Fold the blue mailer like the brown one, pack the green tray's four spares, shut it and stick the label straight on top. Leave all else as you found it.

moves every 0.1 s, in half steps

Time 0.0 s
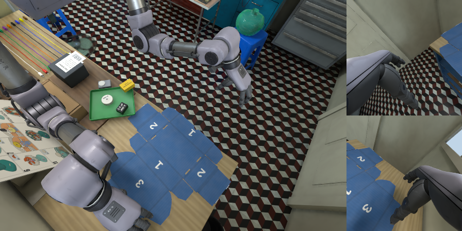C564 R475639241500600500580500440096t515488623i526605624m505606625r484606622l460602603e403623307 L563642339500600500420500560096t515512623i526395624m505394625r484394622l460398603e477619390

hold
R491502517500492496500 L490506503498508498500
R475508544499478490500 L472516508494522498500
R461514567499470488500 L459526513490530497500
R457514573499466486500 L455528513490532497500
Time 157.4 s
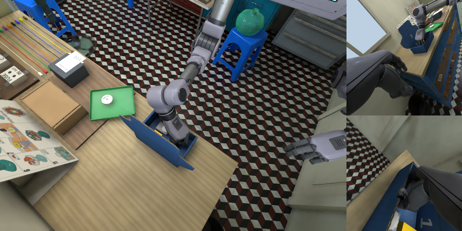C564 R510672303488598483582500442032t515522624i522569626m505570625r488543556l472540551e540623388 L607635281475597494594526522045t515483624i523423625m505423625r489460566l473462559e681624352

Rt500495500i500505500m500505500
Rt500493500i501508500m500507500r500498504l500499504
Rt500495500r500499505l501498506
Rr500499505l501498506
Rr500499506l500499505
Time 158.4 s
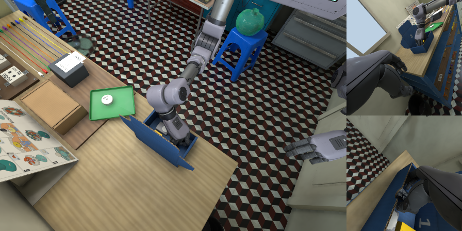C564 R510669303488598483582500442047t515516624i523578626m505578625r489540566l473538559e540623388 L607635281475597494594526522045t515483624i523423625m505423625r489460566l473462559e681624352

R496416500
R490406505500502500500
R469422516
R438454534502506500500
R411482548502508500500
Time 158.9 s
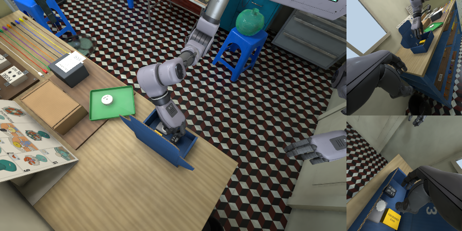C564 R501652308487598483580500440047t515516624i523578626m505578625r489540566l473538559e532622391 L607635281475597494594526522045t515483624i523423625m505423625r489460566l473462559e681624352

R405496553500508500500
R407500551500508498500
R407500551500508498500
R403498551500508500500
R405498553500508502500
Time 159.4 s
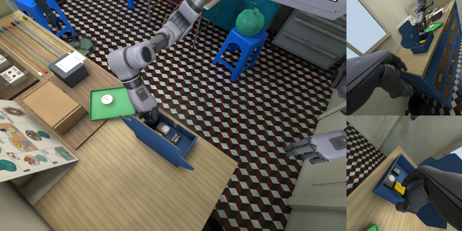C564 R479651320487598484576500435047t515516624i523578626m505578625r489540566l473538559e510615406 L607635281475597494594526522045t515483624i523423625m505423625r489460566l473462559e681624352

R407502551500508500500
R407504551500510500500
R403504551500512500500
R407506551500512500500
R409508550500512502500
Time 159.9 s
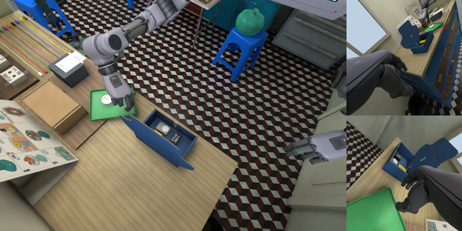C564 R452652335486598486569500427047t515516624i523578626m505578625r489540566l473538559e496605416 L607635281475597494594526522045t515483624i523423625m505423625r489460566l473462559e681624352

R405508551500512502500
R407506551500512500500
R407506551500512500500
R431506539500508502500
R465504520500504502500
